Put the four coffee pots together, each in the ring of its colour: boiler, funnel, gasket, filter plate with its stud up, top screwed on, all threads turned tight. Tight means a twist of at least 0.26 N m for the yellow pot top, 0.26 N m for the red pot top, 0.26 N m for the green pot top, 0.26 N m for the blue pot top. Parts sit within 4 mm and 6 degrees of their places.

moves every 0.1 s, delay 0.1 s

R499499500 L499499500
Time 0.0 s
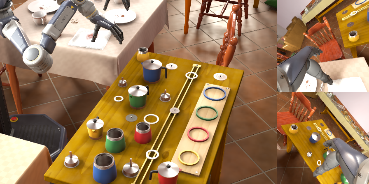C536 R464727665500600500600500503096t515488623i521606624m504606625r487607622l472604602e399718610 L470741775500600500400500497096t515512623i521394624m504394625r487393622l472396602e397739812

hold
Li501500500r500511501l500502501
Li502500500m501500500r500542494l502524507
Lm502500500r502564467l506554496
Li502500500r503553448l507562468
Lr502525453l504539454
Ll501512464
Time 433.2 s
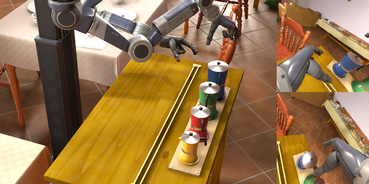C536 R583715641500600500595500531096t515490623i524602626m506605626r490541566l479539560e498705608 L554755678555548432422500437095t515508624i523398626m506398626r490460566l479461559e434726729

hold
hold
hold
L498500499
hold
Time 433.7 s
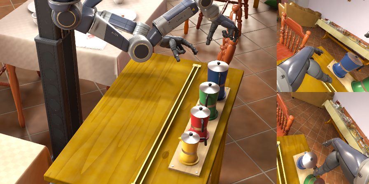C536 R583715642500600500595500531096t515490623i524602626m506605626r490541566l479539560e498705608 L554755678555548432422500437095t515508624i523398626m506398626r490460566l479461559e434726729

hold
hold
hold
hold
hold
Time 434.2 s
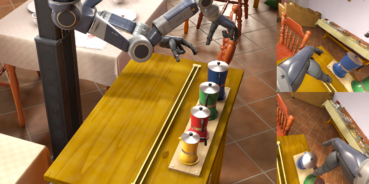C536 R583715642500600500595500531096t515490623i524602626m506605626r490541566l479539560e498705608 L554755678555548432422500437095t515508624i523398626m506398626r490460566l479461559e434726729

hold
hold
hold
hold
hold
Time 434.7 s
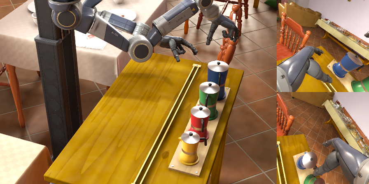C536 R583715642500600500595500531096t515490623i524602626m506605626r490541566l479539560e498705608 L554755678555548432422500437095t515508624i523398626m506398626r490460566l479461559e434726729

done
